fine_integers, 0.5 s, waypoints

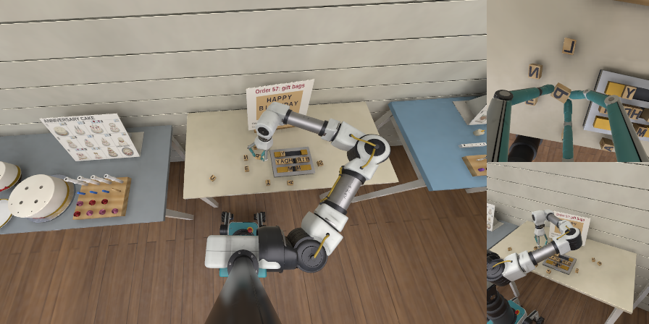R 476 -94 70, -4 -1 -100, -20 -98 2, 22, tips 0 -34 200, 8 5 200, -8 5 200. Base. Camera 115 -5 921, 36 1 -93, 1 -100 0
47641,-9390,6983,31110,-3180,-582,2228,0,-3432,20021,794,472,19986,-772,474,19975,0,0,0

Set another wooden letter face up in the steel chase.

49527,-21301,6367,26141,-17010,-479,804,0,-2778,19905,598,20,19842,-568,11,19831,-13,-56,1
